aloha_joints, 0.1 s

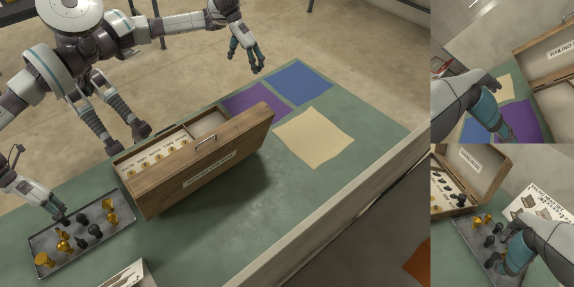R joints 31 75 28 118 81 -79 10, 612 -514 137, 2 1 -100, 98 21 2, 53, tips 21 21 153, 29 95 154, 6 95 154. L joints 120 60 -47 104 71 -98 35, 751 368 308, 0 0 -100, -100 0 0, 119, tips 22 14 152, 30 -130 154, 6 -130 154. Torso joints 280. Base. Camera 1358 -429 1056, -43 43 -79, 74 67 -4
[2.093, 1.048, -0.828, 1.814, 1.245, -1.707, 0.608, 1.00, 0.022, 0.014, 0.152, 0.030, -0.130, 0.154, 0.006, -0.130, 0.154, 0.536, 1.318, 0.497, 2.052, 1.407, -1.381, 0.169, 0.45, 0.021, 0.021, 0.153, 0.029, 0.095, 0.154, 0.006, 0.095, 0.154, 0.280, 0.000, 0.000, 0.000]

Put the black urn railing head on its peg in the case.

[2.093, 1.049, -0.828, 1.814, 1.244, -1.707, 0.607, 1.00, 0.022, 0.014, 0.152, 0.030, -0.130, 0.154, 0.006, -0.130, 0.154, 0.505, 1.284, 0.508, 2.060, 1.359, -1.391, 0.164, 0.45, 0.021, 0.021, 0.153, 0.029, 0.095, 0.154, 0.006, 0.095, 0.154, 0.280, 0.000, 0.000, 0.000]
